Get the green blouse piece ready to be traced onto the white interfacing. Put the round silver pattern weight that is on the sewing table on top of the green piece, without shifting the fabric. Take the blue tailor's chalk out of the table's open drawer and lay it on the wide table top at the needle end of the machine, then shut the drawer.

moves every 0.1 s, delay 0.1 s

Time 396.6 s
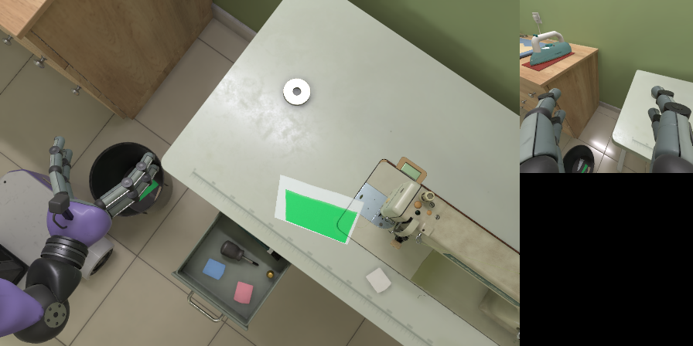C582 R436684282520538590598495481126t518426647i518574647m482574647r482426647e374599249

hold
R504502502500501500500t500503501i500496501m500496501r500504501
R511505506500503500500t500507502i500490503m500490503r500510503
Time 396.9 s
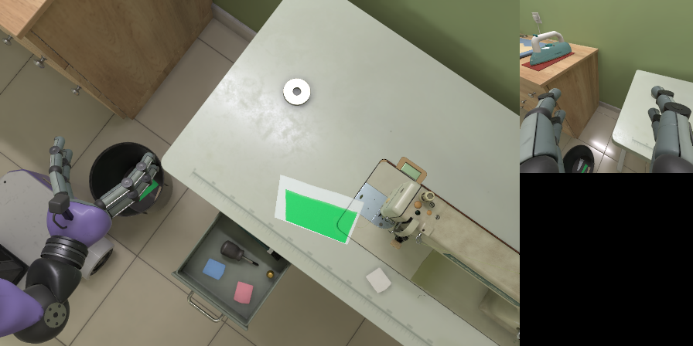C582 R436685282520538590598494480126t518426647i518574647m482574647r482426647e374599249

R521509511500505501500t500505500i500496500m500496500r500504500
R531513515500507501500t500508502i500487503m500487503r500513503
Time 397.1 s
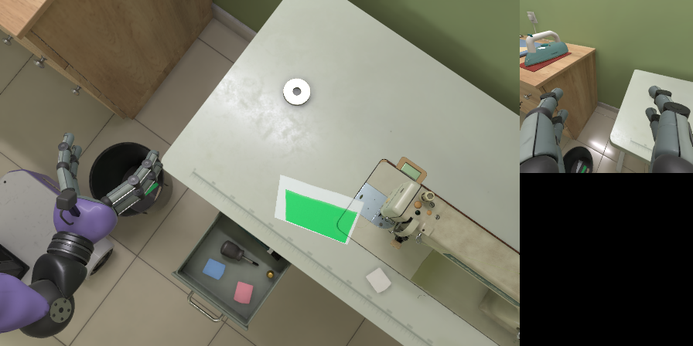C582 R440686284523538590597495478121t518431648i518568648m482568648r482432648e375599249

R538517518500509501500t500498498i500503498m500503498r500497498
R541519521500511501500t500501499i500499498m500499498r500501498
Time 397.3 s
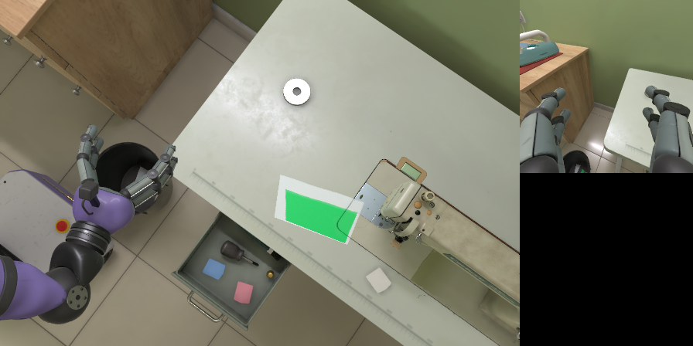C582 R447689287527538588596496472113t518434648i518563649m482563649r482437649e378602250

R543519522500511501500t500506498
R543519522499511501500t500505500i500498499m500498499r500502499
